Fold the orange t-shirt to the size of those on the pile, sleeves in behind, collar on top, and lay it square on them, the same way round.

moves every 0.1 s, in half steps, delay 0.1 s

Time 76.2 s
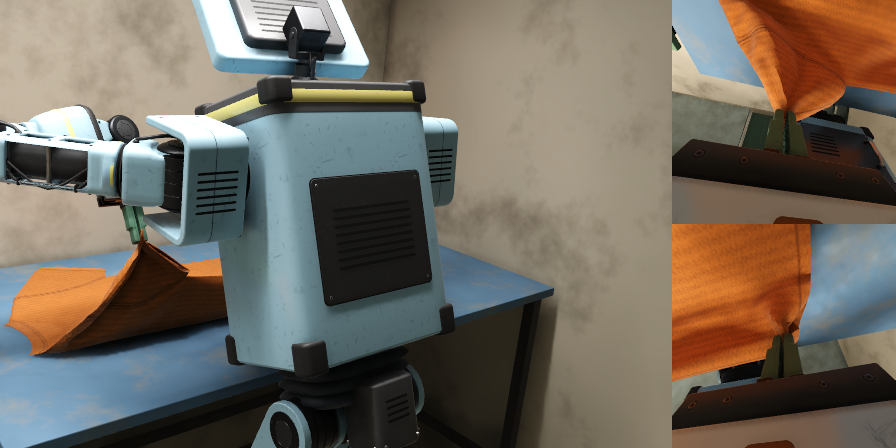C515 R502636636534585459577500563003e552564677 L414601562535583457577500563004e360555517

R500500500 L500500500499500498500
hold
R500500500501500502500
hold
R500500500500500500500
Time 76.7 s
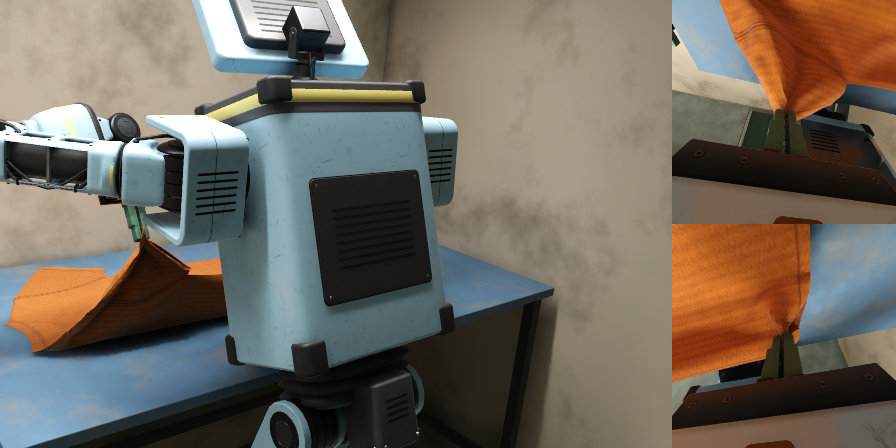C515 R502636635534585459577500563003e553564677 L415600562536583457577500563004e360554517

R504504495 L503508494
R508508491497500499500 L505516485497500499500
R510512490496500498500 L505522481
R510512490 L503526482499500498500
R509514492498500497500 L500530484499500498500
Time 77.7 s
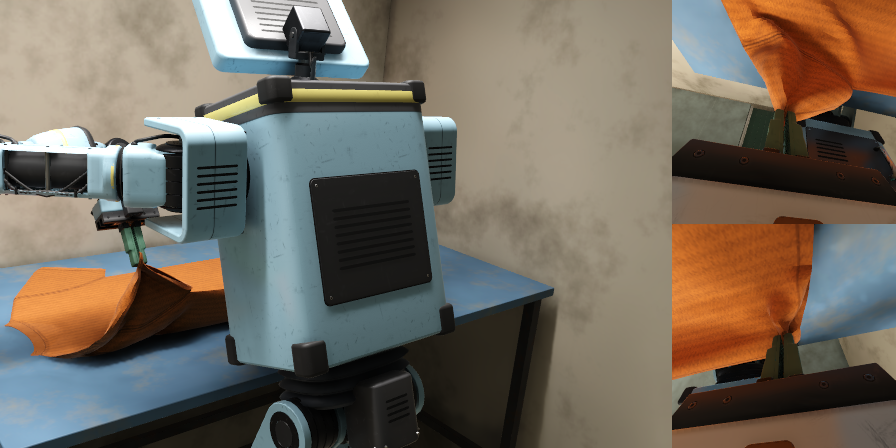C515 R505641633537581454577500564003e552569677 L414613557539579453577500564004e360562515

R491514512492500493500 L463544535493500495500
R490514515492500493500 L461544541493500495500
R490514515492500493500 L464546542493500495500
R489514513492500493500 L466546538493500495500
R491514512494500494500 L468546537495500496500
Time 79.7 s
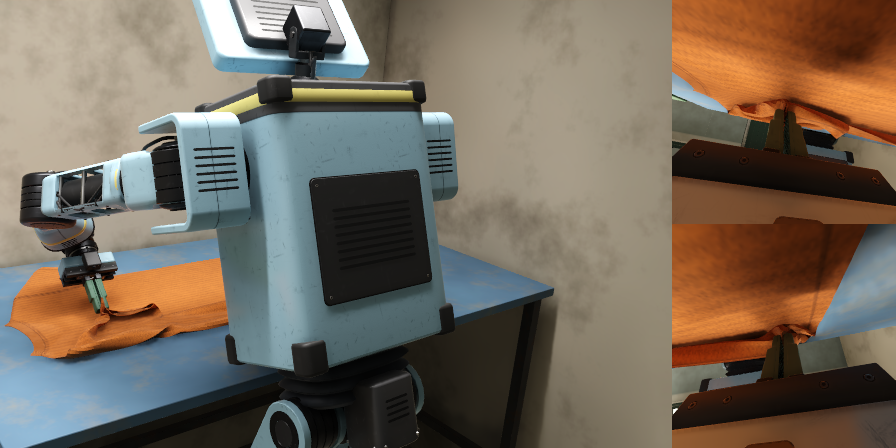C515 R495653644550562439577500564003e533579675 L387651589550562439577500564004e376584555

hold
R500500500
hold
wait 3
R496500505 L496500505
R492500509499500498500 L493500508499500498500
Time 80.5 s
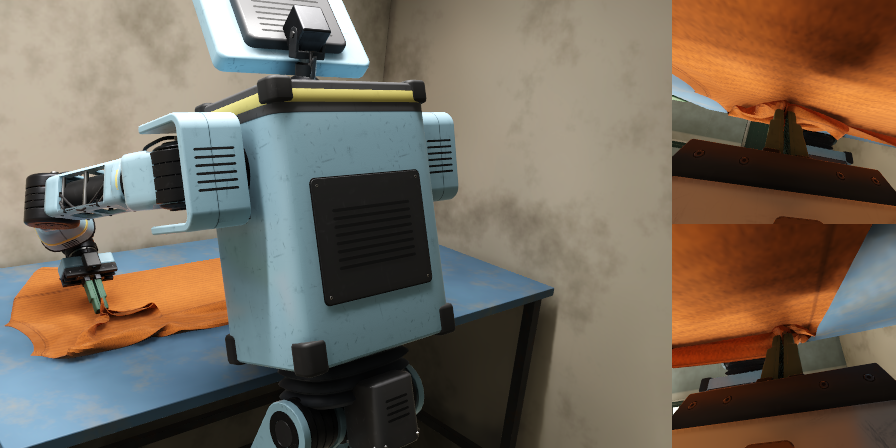C515 R495653645550561439577500564003e532579675 L387651590550562439577500564004e376584556

R489500513496500498500 L491500512
R488500516 L488502511497500499500
R487498514499500498500 L490500510
R491498512499500498500 L493500508
R495500507 L496500505500502500500
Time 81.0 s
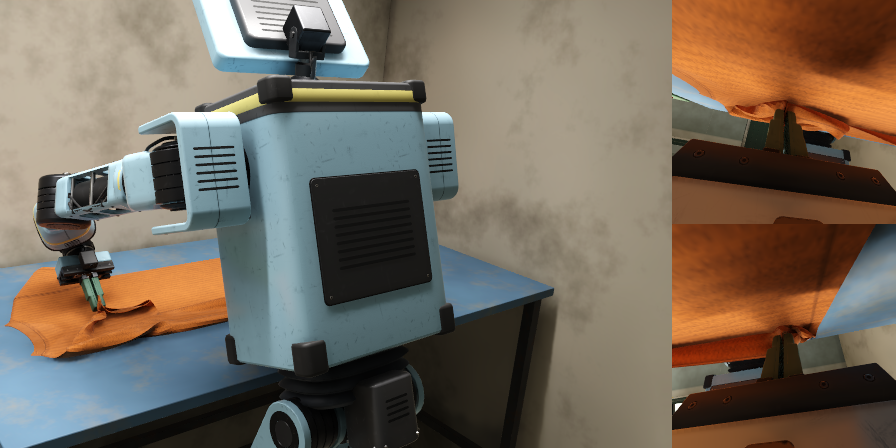C515 R492652648551559438577500563003e528580674 L384651593551560439577500564004e380585561

L498500501
hold
hold
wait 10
R500500500500500500515 L500500500500500500514
hold
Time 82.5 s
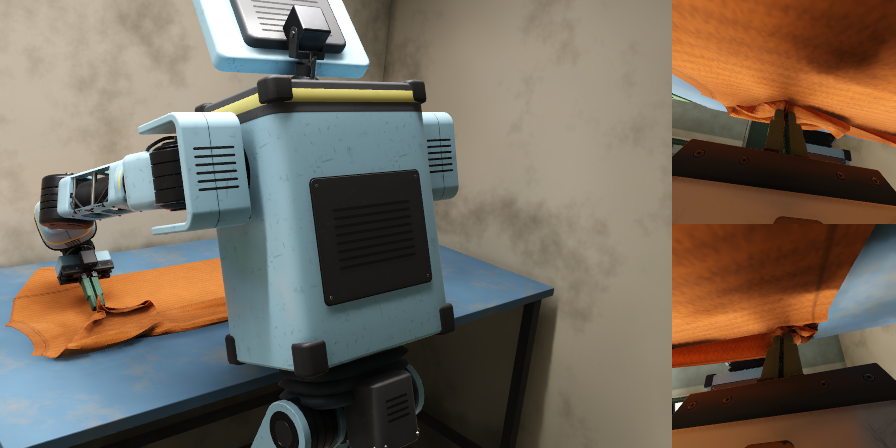C515 R492653649551559438577500563003e528580674 L384651593551560438577500563004e380585561

hold
hold
R500500500500500500518 L500500500500500500518
hold
hold
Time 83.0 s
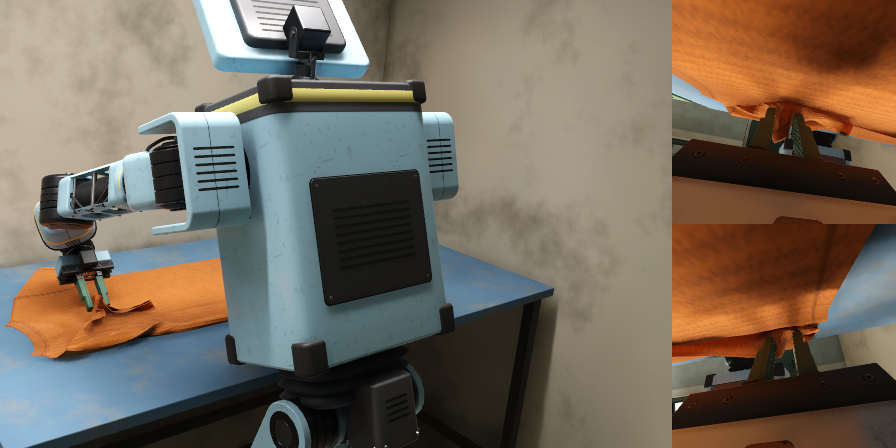C515 R492653649551559438577500563032e528580674 L384651593551560438577500563032e380585561

hold
R500500500500500500514 L500500500500500500514
hold
hold
hold
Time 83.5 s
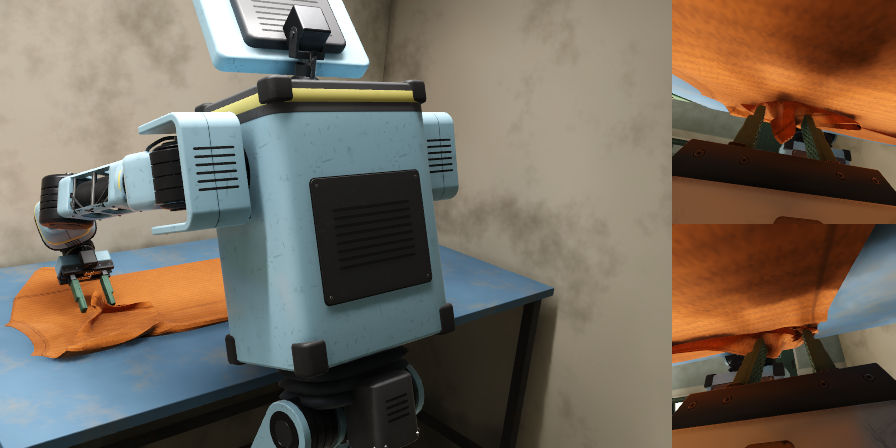C515 R492653649551559438577500563050e528580674 L384651593551560438577500563050e380585561

R497498502 L498498504
R492496507501500502500 L493496508501500502500
R487490514505500504500 L488490516505500504500
R484482521511500507500 L482482522511500507500
R480474525516500512500 L478474526516500512500
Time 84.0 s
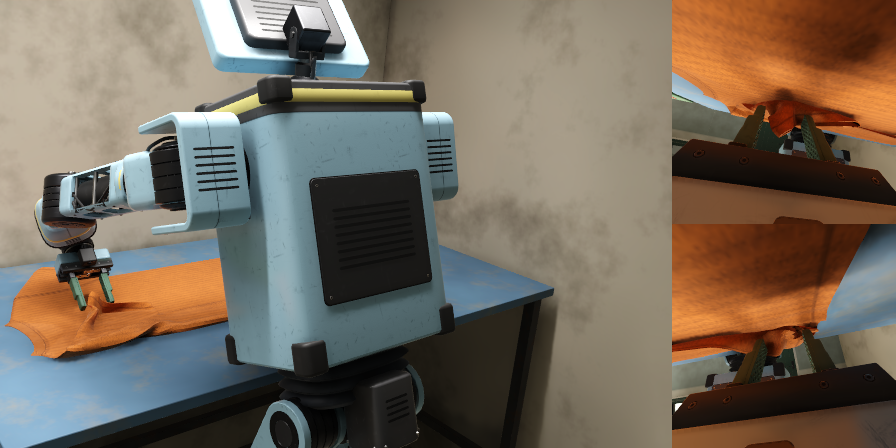C515 R490651651550562439577500563050e528578675 L382649595549563440577500563050e380583562

R478466529518500515500 L477466527518500515500
R476460530522500518500e516454512 L476462530522500518500
R476458530523500519500 L476460530525500520500e468448472
R481464523521500516500 L481466523521500516500e474456476
R491482512 L491482512511500507500
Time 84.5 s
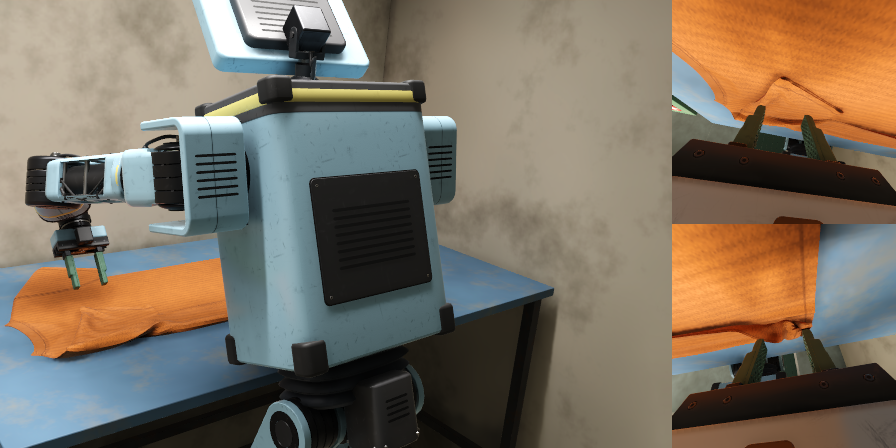C515 R484641659539579452577500564050e532567677 L376640603538580453578500563050e373572557

R498498504502500503500
hold
R500498500500500500500
hold
R505500493503500501494
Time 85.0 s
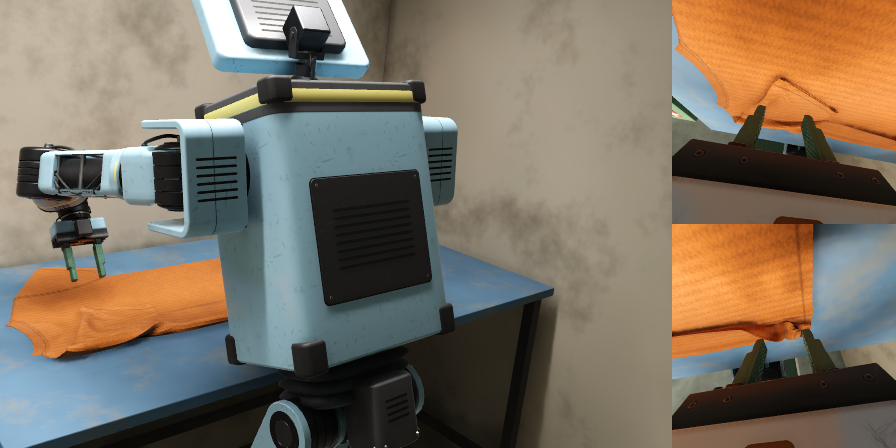C515 R483640659537581455577500564050e533567678 L375639604537582456577500563050e373571556

R516502479506500506500
R525502467509500508491
R532502459513500511500
R534502455516500512488
R536504451517500513500
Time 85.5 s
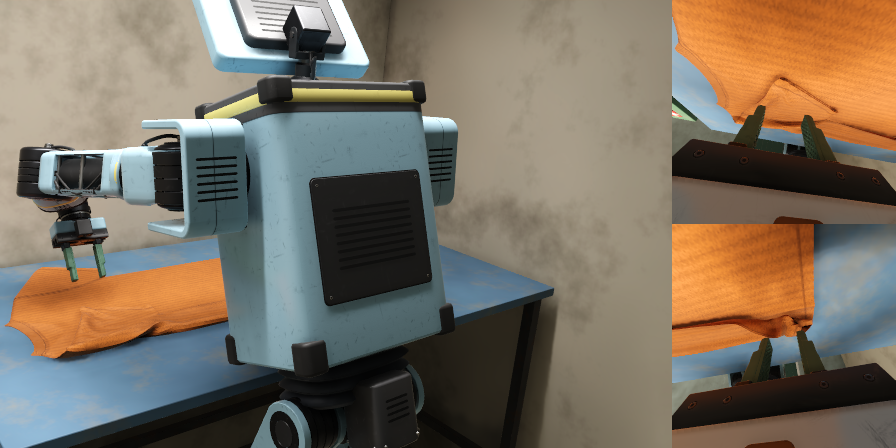C515 R489640652531587462577500564028e544565678 L375639604537582456578499563050e373571557

R538506450518500515493
R540512449518500515500e548492495
R536518451517500513495
R531528457515500514500
R521534469511502512500
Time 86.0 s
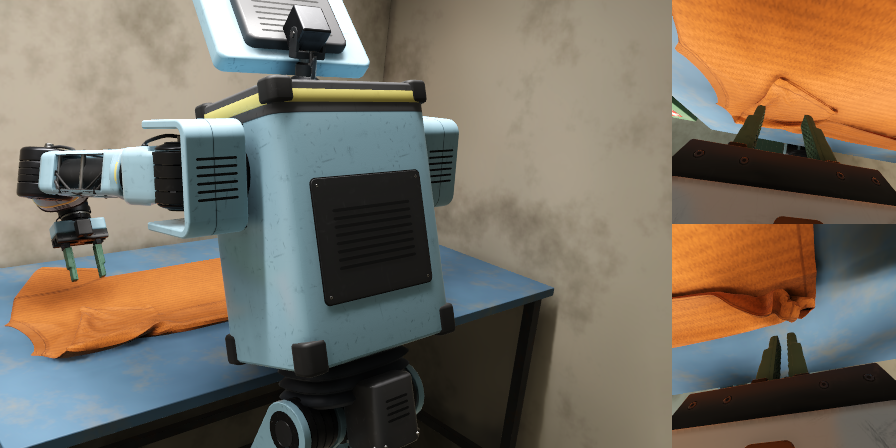C515 R498644639519595477577500564011e555565677 L375639604537582456577499563050e373571557

R513534483508502507500
R506532494506500503500
R501530497504498502500
R500522500502500503500
hold
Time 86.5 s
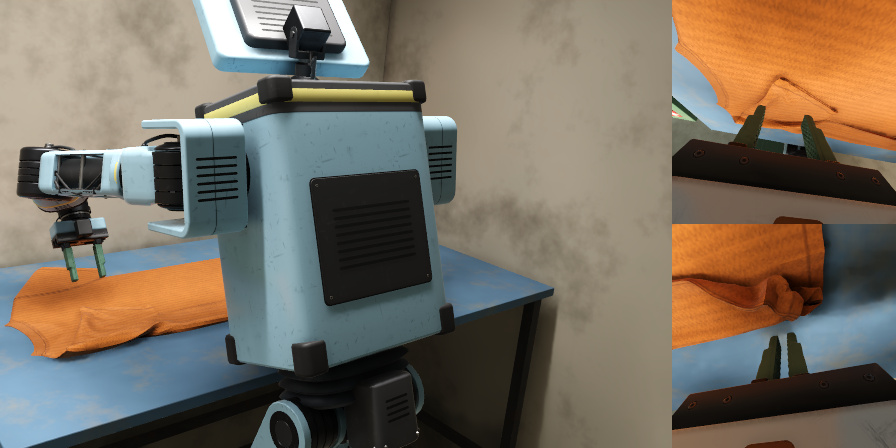C515 R501652635514598484577500564011e556568676 L375639604537582456578500563050e373571557

hold
hold
R496500505
R493502511
R490502515
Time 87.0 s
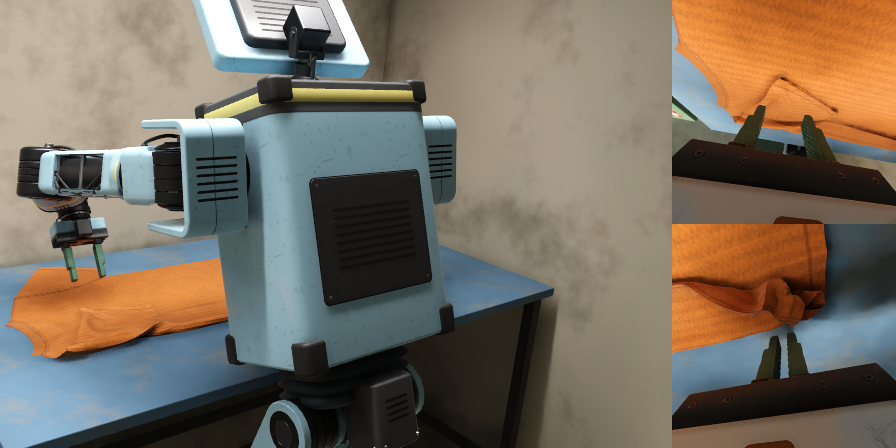C515 R500653636513598484577500563011e556569676 L375639604537582456577500563050e373571557

R488502516
R488502519
R487502521
R486502524
R486504527
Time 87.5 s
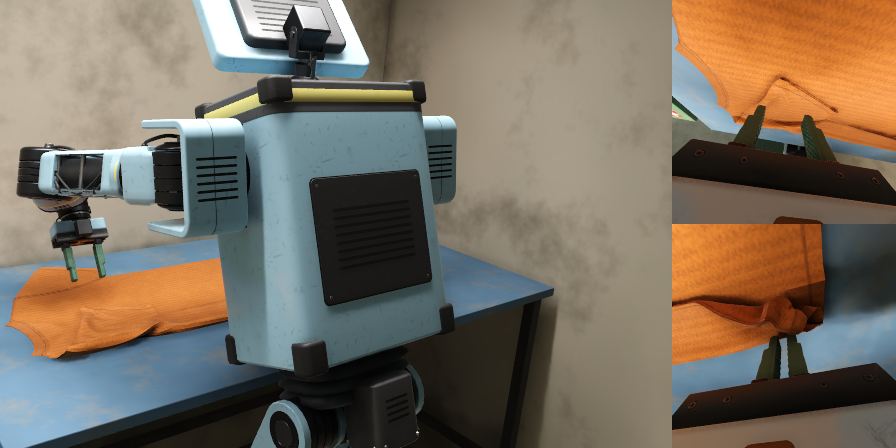C515 R497654642513598484577500563011e555569677 L375639604537582456578500563050e373571557

R485504530
R484504532e488492503
R483504535
R483504535
R483504538499500498500
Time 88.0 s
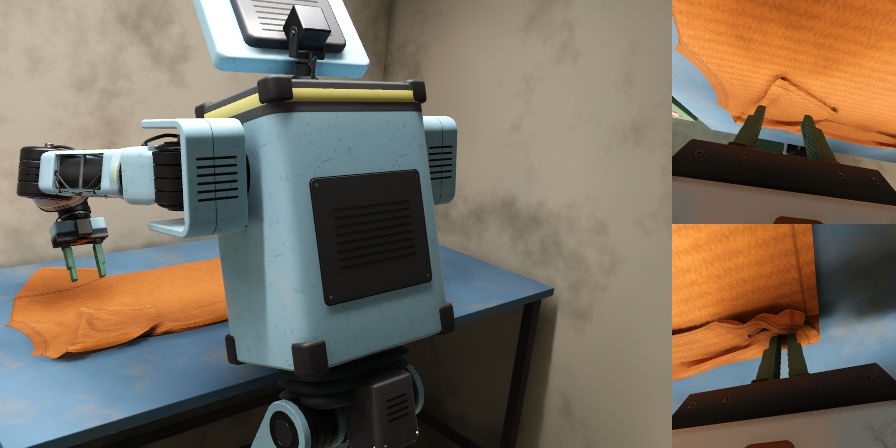C515 R493655649513598484577500563011e552568677 L375639604537582456578500563050e373571557

R484502540498500497500
R484502540
R482500536497500499500
R482498533
R483498531500500500500
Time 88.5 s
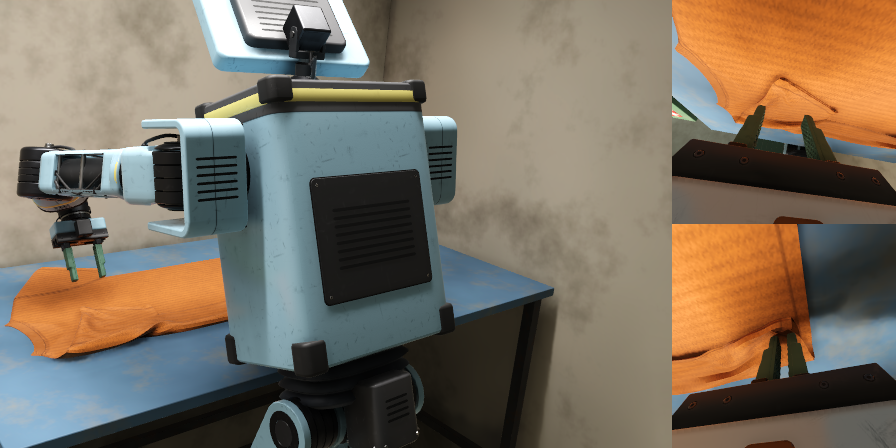C515 R488655660515597481577500563011e549568677 L375639604537582456578500563050e373571557

R486492527503500501500
R486486524504500502500
R486482524505500504500
R487480521505500504504
R488478519505500504500
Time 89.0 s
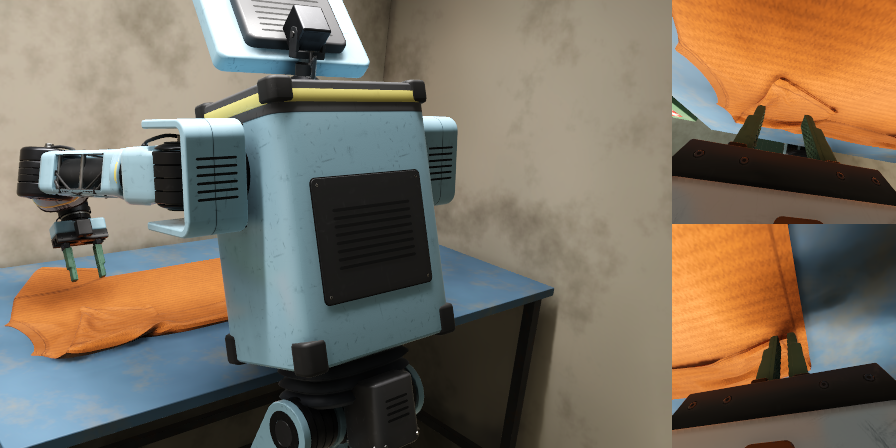C515 R485652666513598484577500563012e547567678 L375639604537582456578500563050e373571557

R488478516505500504503
R489478513506500503500
R489476513
R490478510504500502500e497482502
R492480509
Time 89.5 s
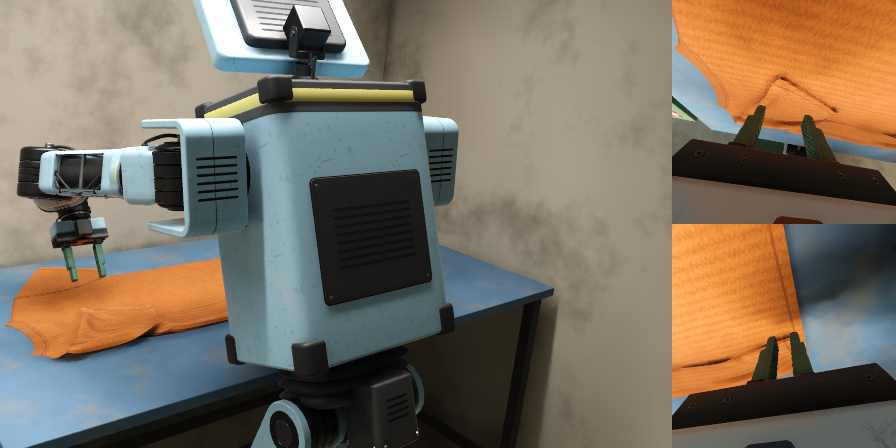C515 R481645671510599489577500563018e547563678 L375639604537582456578500563050e373571557

R496488505501500502500
R498496501501500502503
hold
hold
hold
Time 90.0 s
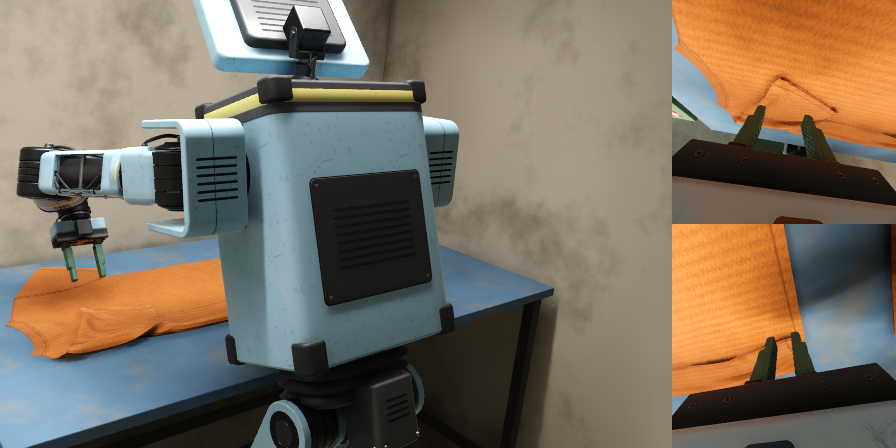C515 R481644671508599489577500563021e547562678 L375639604537582456577500563050e373571557

hold
R495494507502506499500 L492494507505500504500
R486490515503514501500 L486488515508500507500
R480486521503518501500 L481486523510500510500
R481486523503520501503 L482486524512500509500
R477486525503522501500 L478486526513500511500
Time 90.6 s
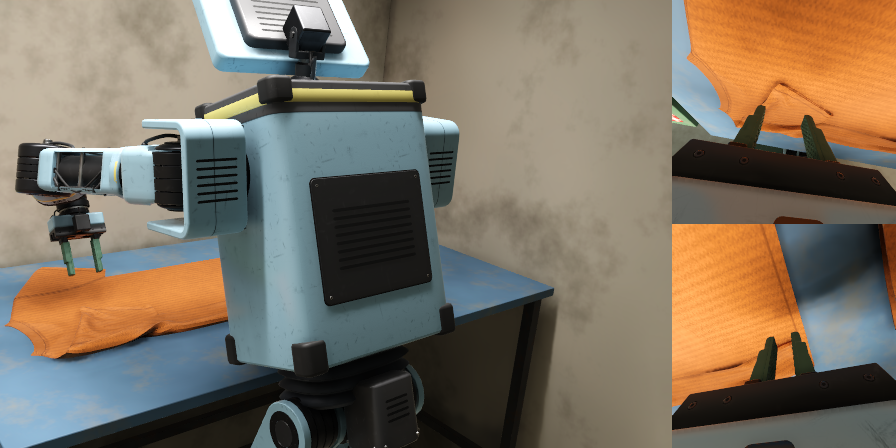C515 R478642675507599490583499555021e546561678 L372636607532586461577500563050e372569556

R476486526504524502500 L477486527514500513500
R475486528505526501500 L474486531517500513500
R476486530505528501500 L473484534517500513497
R473486529505530501500 L472486535518500515500
R471488530505532501504 L473488537520500514500
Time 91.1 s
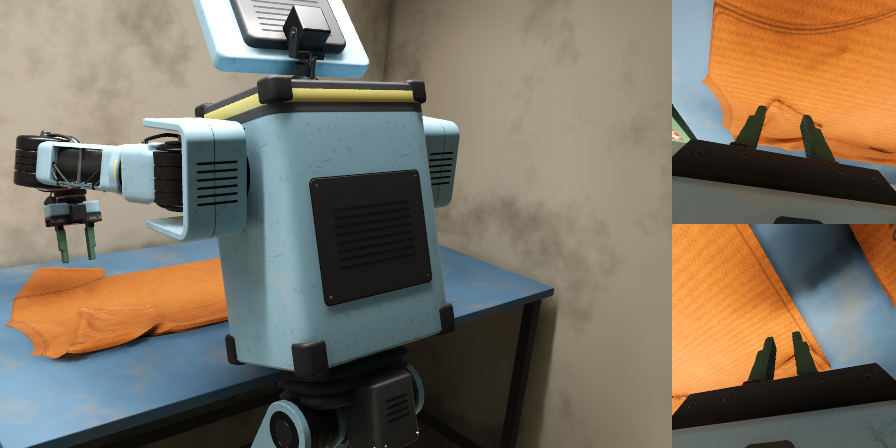C515 R470637683504600494595499531024e541560678 L365632616520595475577500563047e372565556

R472490532505532501500 L470490536521500516500
R472492532505532501505 L468492537521500516500e496484498
R472492532506534503500 L468494537522500518500
R472494532506536503500 L469496539522500518500
R472496532505536501500e471494498 L469498539522500518500
